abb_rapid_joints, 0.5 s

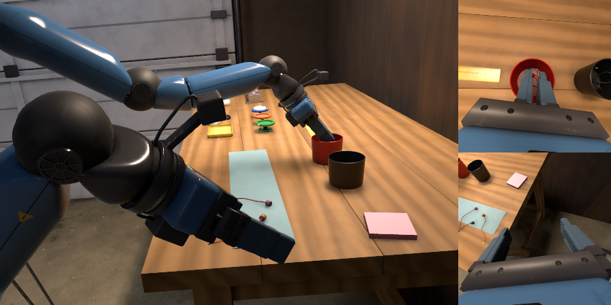R joints 16 3 133 29 -92 154, 530 -233 151, 70 30 -64, 39 -92 0, 94. L joints 10 48 50 14 -63 153, 815 302 65, 59 -11 -80, -23 -97 -4, 13. Torso joints 613. Camera 477 -613 377, 9 94 -33, 99 -12 -8
T_ROB_R: MoveAbsJ [15.9,2.6,132.6,28.6,-92.1,153.6], vmax, fine, tool0;
T_ROB_R: g_MoveTo 94.0;
T_ROB_L: MoveAbsJ [10.4,47.7,49.6,14.0,-62.9,152.9], vmax, fine, tool0;
T_ROB_L: g_MoveTo 13.0;
Set_torso [613.0];

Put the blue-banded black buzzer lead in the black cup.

T_ROB_L: MoveAbsJ [10.2,36.3,75.7,14.2,-71.4,127.0], vmax, fine, tool0;
T_ROB_L: g_MoveTo 17.0;
